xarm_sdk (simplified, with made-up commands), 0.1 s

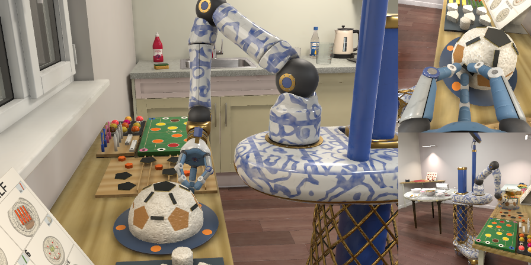R 351 92 76, 13 85 -51, 90 -32 -30, 15, tips 0 -16 146, 13 7 146, -14 8 146. Base. Camera 352 1041 536, -2 -95 -31, -100 3 -2
arm.set_servo_cartesian([351.2, 91.6, 75.9, -149.1, -53.6, 45.0])
arm.set_gripper_position(88)
arm.move_thumb(0.0, -16.0, 146.2)
arm.move_index(12.6, 7.0, 145.9)
arm.move_middle(-13.6, 7.7, 146.2)
base.move(0.0, 0.0, 0.0)

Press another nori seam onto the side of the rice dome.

arm.set_servo_cartesian([349.1, 87.9, 80.7, -149.0, -53.7, 44.9])
arm.set_gripper_position(104)
arm.move_thumb(0.0, -16.5, 146.2)
arm.move_index(14.4, 8.3, 146.5)
arm.move_middle(-13.8, 7.7, 146.3)
base.move(0.1, 0.1, 0.0)
